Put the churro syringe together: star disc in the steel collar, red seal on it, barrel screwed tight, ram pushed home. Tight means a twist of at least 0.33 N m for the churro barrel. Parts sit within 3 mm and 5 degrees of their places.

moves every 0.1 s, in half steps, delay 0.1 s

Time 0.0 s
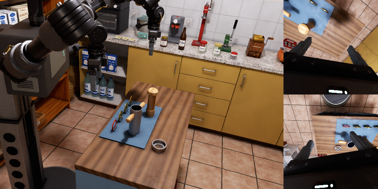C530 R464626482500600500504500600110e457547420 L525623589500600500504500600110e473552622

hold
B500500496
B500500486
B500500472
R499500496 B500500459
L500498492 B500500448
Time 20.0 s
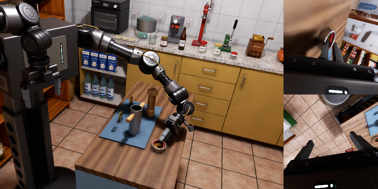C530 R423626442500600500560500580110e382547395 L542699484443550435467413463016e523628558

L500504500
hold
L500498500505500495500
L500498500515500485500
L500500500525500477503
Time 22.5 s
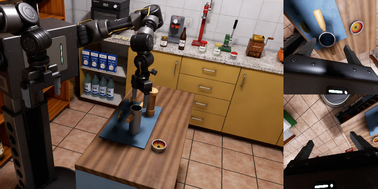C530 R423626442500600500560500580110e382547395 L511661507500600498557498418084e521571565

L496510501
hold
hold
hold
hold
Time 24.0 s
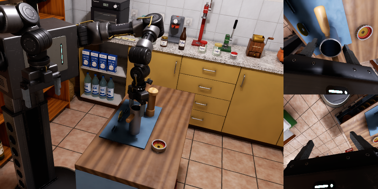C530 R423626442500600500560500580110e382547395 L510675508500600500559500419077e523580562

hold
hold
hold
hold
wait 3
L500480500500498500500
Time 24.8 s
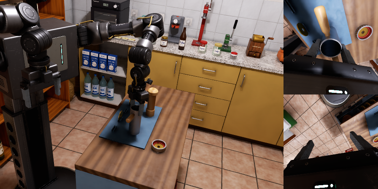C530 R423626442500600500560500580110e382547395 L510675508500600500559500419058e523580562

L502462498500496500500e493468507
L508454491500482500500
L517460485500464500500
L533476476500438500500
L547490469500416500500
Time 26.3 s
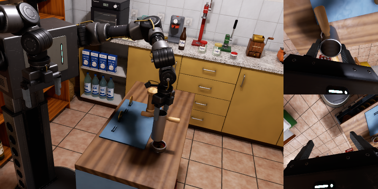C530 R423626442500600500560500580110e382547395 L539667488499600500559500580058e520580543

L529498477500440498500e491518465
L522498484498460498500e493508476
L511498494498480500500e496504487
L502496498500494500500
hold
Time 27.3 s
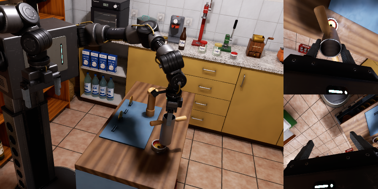C530 R423626442500600500560500580110e382547395 L547667482500600500513500599058e517583534

L470506498
L472506498
L482508498
L492510498
L498512500
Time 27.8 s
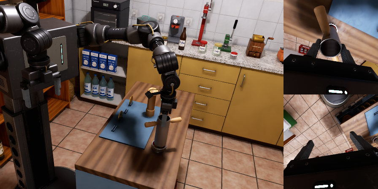C530 R423626442500600500560500580110e382547395 L541669482500600500513500599058e518584537

L498512502
L500512502
L500512500
L500506500
hold
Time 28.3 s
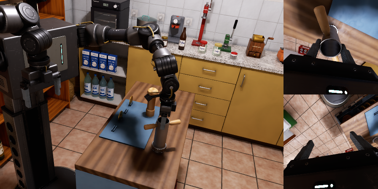C530 R423626442500600500560500580110e382547395 L541672482500600500513500599058e519586536

hold
L502508500500522502500
L502510500500550500500
L500512500500580500500e496488497
L502512500500604500500e493480493
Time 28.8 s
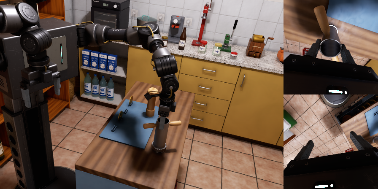C530 R423626442500600500560500580110e382547395 L540672482500600500530500595058e519586536

L500512500500616500500e493482493
L500510500500618500500e495490493
L500510498500618500500e497496495
L500510500500618500500e500504498
L500510500500620500500e502508498
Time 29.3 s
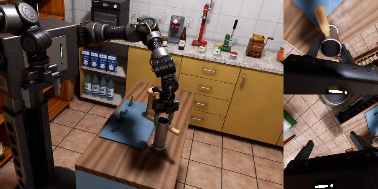C530 R423626442500600500560500580110e382547395 L541672482500600500597500524058e517581535

L500510500500618500500e502508498
L500510500500618500500e500504498
L500510500500620500500e502508500
L498510500500620500500e502506500
L498510500500620500500e502504502
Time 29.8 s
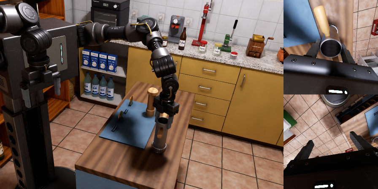C530 R423626442500600500560500580110e382547395 L541672482500600500566500425058e517581535

L500510502500618500500e502504502
L500510502500618500500e504508503
L500510502500618500500e502506500
L500510502500616500500e502504502
L500510502500618500500e502506500
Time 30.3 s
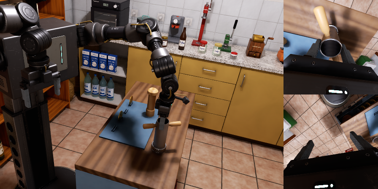C530 R423626442500600500560500580110e382547395 L541673481500600500463500407058e517581535

L499510504500620500500e504506503
L501510504500618500500e503504505
L501510504500618500500e502504500
L501510504500618500500e500502498
L502510502502618500500e500504500
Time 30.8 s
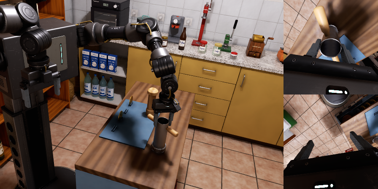C530 R423626442500600500560500580110e382547395 L540673481500600499401500489058e517581535

L504510503502618500500e500508498
L504510503500618500500e499502494
L502510502500620500500
L502510500500616498500
L502510500500592498500
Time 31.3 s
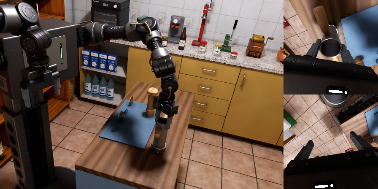C530 R423625442501600500560500580110e382547395 L540673482499600499445500583058e516579535

L504512501500564498514
L504506501500536498504
L502500500500514498507
L500492500
L498492502
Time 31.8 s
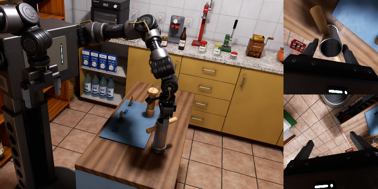C530 R423626442500600500560500580110e382547395 L541673482500600500493500600071e515576533

L498480502
L500472500500498500500
L502478498500488500500
L500492500500472500500
L500500500500436500500
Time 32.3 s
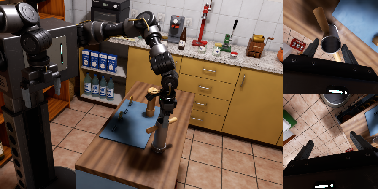C530 R423626442500600500560500580110e382547395 L541669482500600500490500599069e514574534

L500502500500402500500
L500500500500384500500
L500500500500380500500
L500500500500380500500
L500500500500382502500
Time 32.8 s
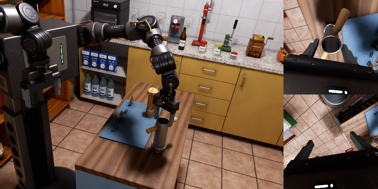C530 R423626442500600500560500580110e382547395 L541669482500600500418500557069e517579536

L500500500500382500500e504512503
L500502502500380500500
L498500500500380500500e500500500
L498500500500380500500e498492500
L500498500500380500500
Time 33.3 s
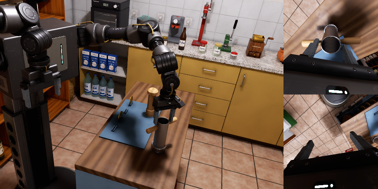C530 R423626442500600500560500580110e382547395 L541669482500600500412500453069e518583537

L500498500500382500500e500500500
L500500502500382500500e498496498
L500500500500380500500e498496498
L500500500500380500500e500498502
L500500500500382500500e500500500
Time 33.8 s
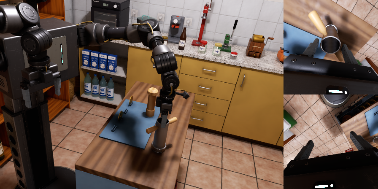C530 R423626442500600500560500580110e382547395 L541669482500600500503500400069e518582537

L500500500500382500500e500502500
L500500502500380502500e498496498
L500500502500380502500
L500498500500382500500e500502498
L500500500500380500500e498496498
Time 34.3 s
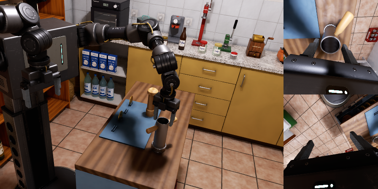C530 R423626442500600500560500580110e382547395 L541669482500600500590500457069e518582537

L498500500500382500500e499498496
L498500500500380500500e500502500
L500500500500382500500e500498502
L500500500500380500500e500502500
L500500500500384502500
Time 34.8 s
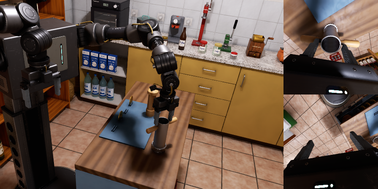C530 R423626442500600500560500580110e382547395 L541669482500600500579500561069e518582536

L500500502500402502500
L500500502500426500500
L500500500500460500500
hold
hold
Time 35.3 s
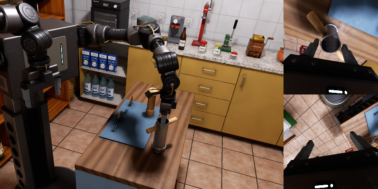C530 R423626442500600500560500580110e382547395 L541669482500600500514500599069e519586537

hold
L498500500500500500476
L496500501
hold
L498502500500502500500
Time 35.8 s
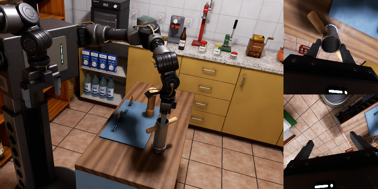C530 R423626442500600500560500580110e382547395 L540669482500600500513500599059e519586537

L498506500500508500500
L498512500500518500500e499498496
L500514502500534500500e498494498
L500514502502552500500
L500514502502578500500
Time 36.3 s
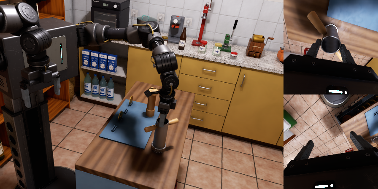C530 R423626442500600500560500580110e382547395 L540669482500600499531501595059e519584537

L500514502502602500500
L500514502502614500500e493482494
L500512502502618500500e491478494
L500512502502618500500e495488497
L500512502502616500500e497496495
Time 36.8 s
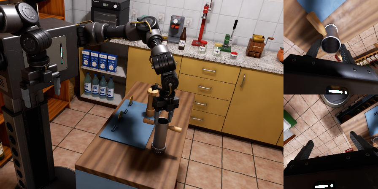C530 R423626442500600500560500580110e382547395 L540669482500600499596500529059e517579536

L500512502502616500500e498500498
L500512502500616500500e502508500
L500512502500616500500e502506500
L502512502500616500500e502506500
L502510502500618500500e502506500
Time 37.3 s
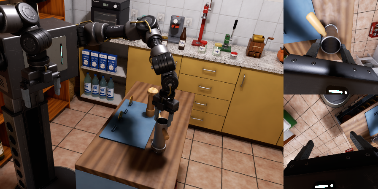C530 R423626442500600500560500580110e382547395 L540669482500600499571500429059e516578536

L502510502500616500500e502506500
L502510502500614500500e502506500
L502510502500616500500e502508498
L502510502500618500500e502506500
L502510502500618500500e503506505
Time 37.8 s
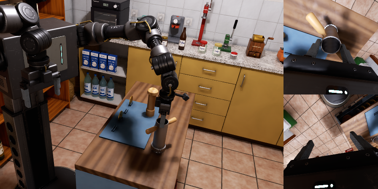C530 R423626442500600500560500580110e382547395 L540669482500600500473500404059e516578535

L502510502500618500500e502504502
L502510502500616500500e502502502
L502510502500616500500e502506500
L504510503500614500500e504508503
L504510503500614500500e502504502
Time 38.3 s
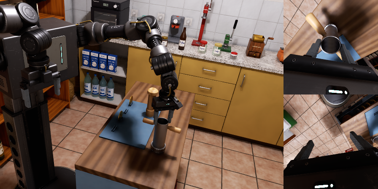C530 R423626442500600500560500580110e382547395 L540670482500600500402500479058e516578535

L504510503500616500500e502504502
L504510503500616500500e503508505
L504510501500616500500e500502500
L502510500500616500500e495490495
L502510500500612500500e491484492
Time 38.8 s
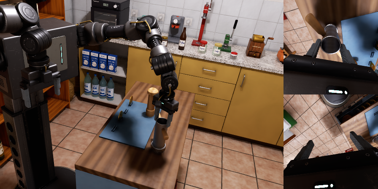C530 R423626442500600500560500580110e382547395 L540670482500600500435500576058e516578535

L502508500500590500500e493486494
L502508500500566498514
L502502500500536498504
L502496500500512500511
L502494500500502500500
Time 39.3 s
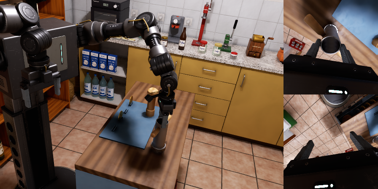C530 R423626442500600500560500580110e382547395 L540670482500600500490500599065e515574534

L502496500500496500500
L500498502500474500500
L500500500500446500500
L500500500500416500500
L500500500500396500500
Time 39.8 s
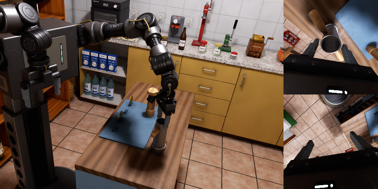C530 R423626442500600500560500580110e382547395 L540669482500600500463500593069e515575535

L500500500500386500500
R502502500 L500500500500382500500
R513514507506508499500e506504499 L500500500500386500500
R532528513515518499497e511514494 L500500500500386500500
R557548520525530499500e530542482 L500502500500384500500e502508500
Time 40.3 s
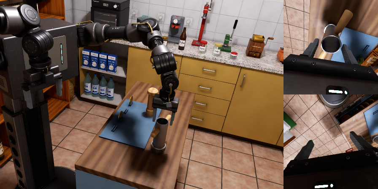C530 R425628443501600503563497578110e383547395 L540669482500600500401500515069e518581537

R578564528533542499495 L500502500500382500500
R592576531537550497500 L500500498500384500500e499498496
R601582535542554494500 L502500500500382500500e498496498
R603582535542554494500 L500498500500384500500e498496498
R603582535542556494496 L498498502500382500500e500500500
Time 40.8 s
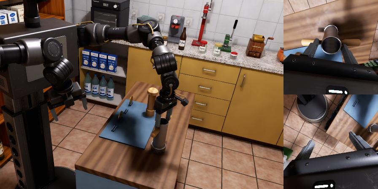C530 R447646451509594533588477542105e394566388 L540669482500600500440500420069e518583537

R605582536542556494500 L498500500500382500500e498498498
R605580534542556494500 L500500500500384502500e499500496
R606580532544556495500 L500500500500384502500e500500500
R608580530544556495496 L500500500500382500500e500502500
R609578528542556494500 L500500500500382500500e500500500
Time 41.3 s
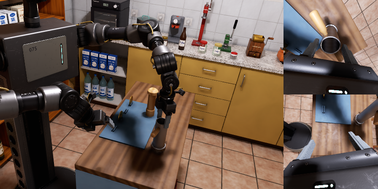C530 R475668460534576555594470483097e402599384 L540669482500600500543500410069e518582537

R607578528542556494500 L500500502500384500500e500498500
R607578526544556495500 L500498502500382500500e500498500
R607578524544556495496 L500500502500382500500e500502498
R604576521540556496500 L500500500500382500500e498498498
R596572521538552495500 L500500500500384502500
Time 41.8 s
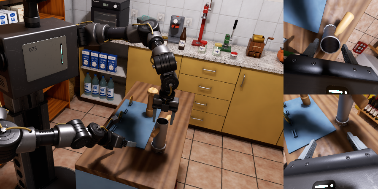C530 R503689467564553555571485432093e407633393 L540669482500600500600500495069e518582537

R583556521529540496500 L498498500500384502500e500502500
R571540523519528496500 L500500502500382500500e500498500
R563524523511518496500 L500500502500382500500e500498500
R554518523506510499500 L498500500500386500500
R547510522504506499500 L500500500500404500500
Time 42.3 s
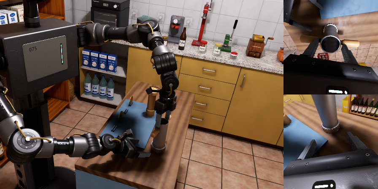C530 R523701473579542545550499413093e414653411 L540669482500600500552500586069e518583537

R535504519 L500500500500430500500
R518502510 L500500500500462500500
L498500500500488500500
hold
hold
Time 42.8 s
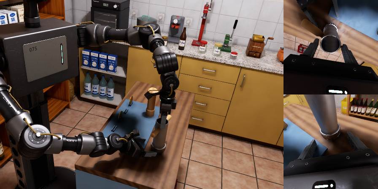C530 R529702476580541544548500413093e419655419 L540669482500600500510500599069e519586537

L498500500500500500476
L496498499
hold
L498500500500502500500
L498508500500508500500
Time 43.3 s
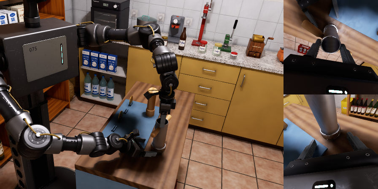C530 R529702476580541544548500412093e419655419 L540669482500600500511500599059e519586537

L498512500500518500500e498496498
L498514502500532502500
L498514502502550502500
L498514500502578500500
L498514502502600500500
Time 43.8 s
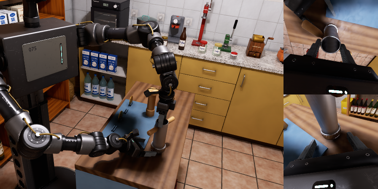C530 R529702476580541544548500412093e419654419 L540669482500600500540500592059e519584537

L498514502502610500500e493482494
L498514502502614502500e491480492
L500512502502614500500e493486493
L500512502502614500500e497496495
L500512502502612500500e500506498
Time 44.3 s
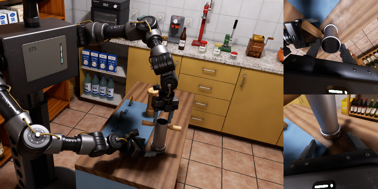C530 R529702476580540544548500412093e419654419 L540670482500600499599500514059e517579536

L500512502502612500500e500506498
L500512502500614500500e502506500
L500512502500612500500e502506500
L500512502500612500500e502506500
L500512502500614500500e502506500
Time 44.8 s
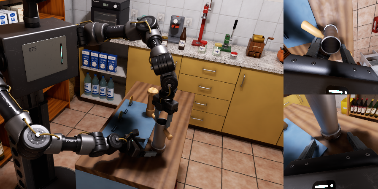C530 R529702476580541544548500412093e419655419 L540670481500600499563500422059e517579536

L500512502500612500500e502508498
L500512502500612500500e500504498
L499512504500614500500e502504500
L499512504500614500500e504510501
L499512504502614500500e502508500
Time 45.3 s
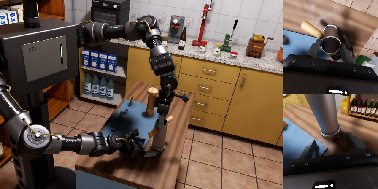C530 R529702476580540544548500412093e419655419 L539670481500600499464500407059e516578535

L501512504502612500500e502508500
L501512504500612500500e502504500
R504502503 L502512502500612500500e502504500
R518504510 L502510502502612500500e502510500
R535506519 L502510502502614500500e500508498
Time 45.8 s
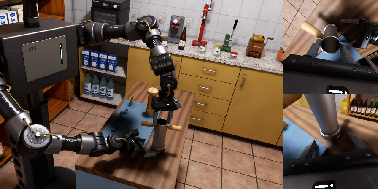C530 R529702476580541544548500412093e419654419 L539670481500600499402500483059e517578536

R548508526 L502510502500614500500e502506500
R549510528 L501510504500610500500e502502500
R542508525 L502512502500590500500e502504500
R531506517 L502512502500564500500e500504498
R517504507 L500512500500534500500
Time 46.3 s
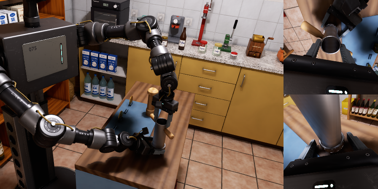C530 R540704483580540545549500413093e428653432 L539670482500600500427500568059e517579535

L502512500500512500500
R502502498
hold
hold
hold
hold
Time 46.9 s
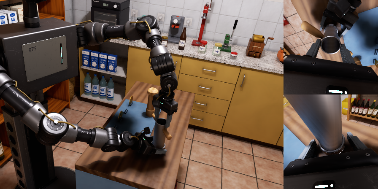C530 R542704483580540544548500412093e430653435 L539670482500600499433500574059e516578535

R502502498
R505504497
hold
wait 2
R500500498500500500465 L500508500
L500504500
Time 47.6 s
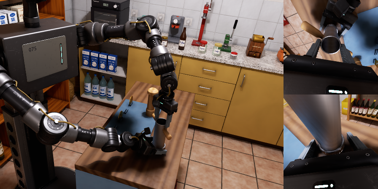C530 R542705483580540544548500412093e430653436 L539670482500600499433500574059e516578536

R500500500
L500504500500504500500
L500504500500514500500
L500504500500526500500
L500504500500534498500
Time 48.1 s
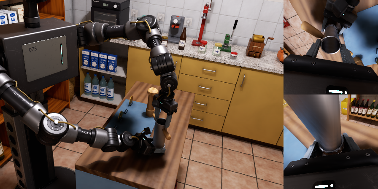C530 R542705483580541544548500412071e430653436 L539670482500600499438500578059e516578536

L500502500500536498500
L500502500500530500500
L502502500500524500500
L500502500500516500500
L500502500
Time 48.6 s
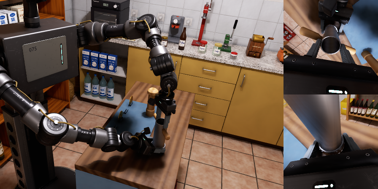C530 R542705483581540543547500412071e430653435 L539671482500600500458500591057e516577535

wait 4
R498500502
hold
hold
L500502500500504500515
hold
hold
hold
R498500500
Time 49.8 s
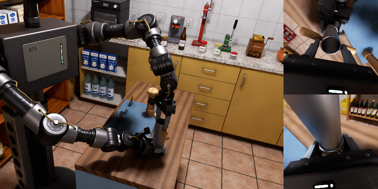C530 R542705483580540544548500412071e430653435 L539671482500600500459500591072e516577535

hold
hold
hold
L500488500500500500504
L500468500
L497456514500494500508
